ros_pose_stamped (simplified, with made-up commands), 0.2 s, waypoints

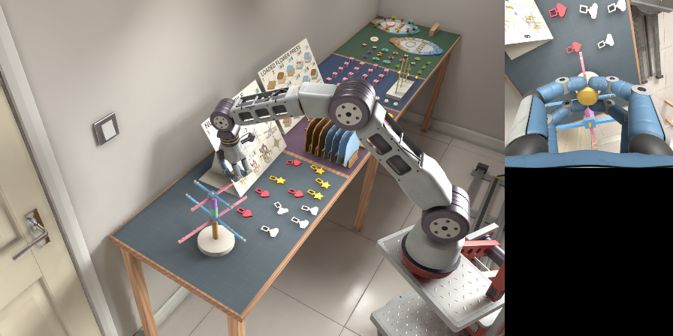R 697 -484 1049, -12 1 -99, -18 98 3, 1, tips 19 -10 129, 18 7 130, -18 7 129, -18 -10 130. Base. Camera 1164 559 2047, -34 -68 -64, -89 45 0
pose: {position: {x: 0.6970, y: -0.4842, z: 1.0494}, orientation: {x: 0.092, y: -0.994, z: -0.008, w: 0.057}}
gripper: {position: 0.0013}
thumb: {thumb_x: 0.0190, thumb_y: -0.0100, thumb_z: 0.1293}
index: {index_x: 0.0184, index_y: 0.0073, index_z: 0.1295}
middle: {middle_x: -0.0184, middle_y: 0.0067, middle_z: 0.1292}
ring: {ring_x: -0.0184, ring_y: -0.0096, ring_z: 0.1301}
base: {forward: 0.0000, left: 0.0000, turn_left: 0.000}

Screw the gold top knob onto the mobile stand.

pose: {position: {x: 0.7548, y: -0.4763, z: 1.0633}, orientation: {x: 0.226, y: -0.974, z: -0.002, w: 0.024}}
gripper: {position: 0.0000}
thumb: {thumb_x: 0.0189, thumb_y: -0.0067, thumb_z: 0.1275}
index: {index_x: 0.0184, index_y: 0.0005, index_z: 0.1256}
middle: {middle_x: -0.0184, middle_y: 0.0017, middle_z: 0.1259}
ring: {ring_x: -0.0184, ring_y: -0.0027, ring_z: 0.1267}
base: {forward: -0.0001, left: 0.0001, turn_left: 0.000}
